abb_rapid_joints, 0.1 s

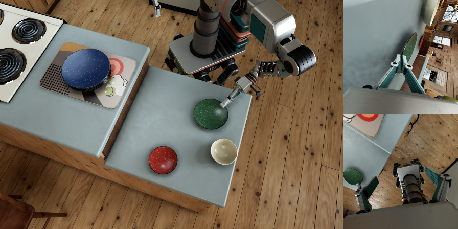R joints 126 4 -96 92 -88 104 -127, 416 52 365, 0 0 -100, 0 -100 0, 144. L joints 20 96 -117 130 -44 -96 86, 229 539 26, 87 19 -46, 44 10 89, 3. Torso joints 278. Camera 762 1001 1288, -18 -38 -91, -90 44 0
T_ROB_R: MoveAbsJ [126.5,3.7,-96.3,91.9,-88.2,103.7,-127.5], vmax, fine, tool0;
T_ROB_R: g_MoveTo 143.9;
T_ROB_L: MoveAbsJ [20.1,96.3,-117.4,130.2,-43.6,-95.7,86.5], vmax, fine, tool0;
T_ROB_L: g_MoveTo 2.9;
Set_torso [277.5];

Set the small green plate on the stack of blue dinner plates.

T_ROB_R: MoveAbsJ [126.5,3.7,-96.3,92.0,-88.2,103.7,-127.4], vmax, fine, tool0;
T_ROB_R: g_MoveTo 144.0;
T_ROB_L: MoveAbsJ [19.9,97.0,-117.6,130.9,-44.0,-96.7,86.8], vmax, fine, tool0;
T_ROB_L: g_MoveTo 0.0;
